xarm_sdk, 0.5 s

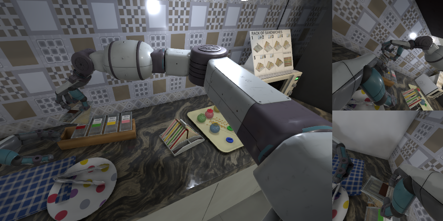R 842 6 238, -2 3 -100, 67 74 1, 25, tips 24 26 134, 26 90 136, 9 55 85. L 655 105 230, -19 -93 -30, -98 20 0, 83, tips 22 -6 153, 30 -109 155, 5 -109 155. Base. Head -34 35. Camera 176 -50 595, 68 -46 -57, -56 -83 0
right.set_servo_cartesian([842.3, 6.3, 237.8, 179.4, -2.1, 137.6])
right.set_gripper_position(182)
right.move_thumb(24.2, 26.5, 133.9)
right.move_index(25.6, 89.8, 135.7)
right.move_middle(9.0, 54.9, 85.0)
left.set_servo_cartesian([655.1, 105.1, 230.2, 179.7, -72.4, -101.4])
left.set_gripper_position(590)
left.move_thumb(21.6, -6.4, 153.2)
left.move_index(30.2, -109.2, 154.9)
left.move_middle(5.3, -109.5, 154.6)
base.move(0.0, 0.0, 0.0)
head.move(-34.3, 34.8)

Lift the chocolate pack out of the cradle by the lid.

right.set_servo_cartesian([757.9, -65.1, 238.5, 179.5, -3.2, 116.9])
right.set_gripper_position(78)
right.move_thumb(24.8, 41.5, 129.9)
right.move_index(26.6, 75.8, 130.7)
right.move_middle(9.0, 54.9, 82.6)
left.set_servo_cartesian([654.9, 105.6, 230.0, 179.6, -72.4, -101.4])
left.set_gripper_position(588)
left.move_index(30.2, -109.0, 154.9)
left.move_middle(5.4, -109.3, 154.6)
base.move(-0.1, 0.1, 0.0)
